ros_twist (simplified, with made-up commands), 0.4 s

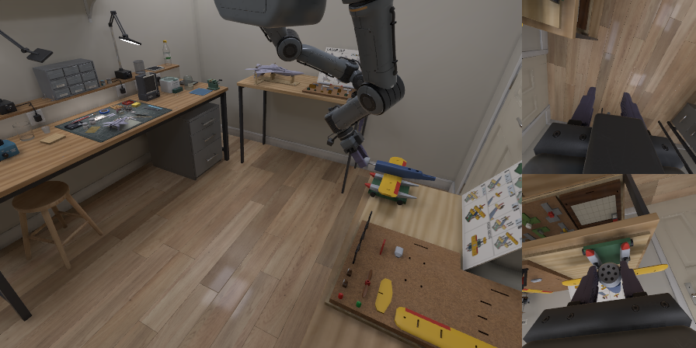R 385 -148 938, 29 -60 -75, 90 43 1, 40. L 516 29 990, 0 0 -100, -53 85 0, 48. Base. Camera -541 -738 1534, 48 68 -55, 82 -57 1

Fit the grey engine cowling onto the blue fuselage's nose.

right_twist: {linear: {x: 0.016, y: -0.038, z: 0.000}, angular: {x: 0.00, y: 0.00, z: 0.00}}
right_gripper: {position: 0.031}
left_twist: {linear: {x: 0.000, y: 0.000, z: 0.000}, angular: {x: 0.00, y: 0.00, z: 0.00}}
left_gripper: {position: 0.048}
cmd_vel: {linear: {x: 0.000, y: 0.000}, angular: {z: 0.000}}
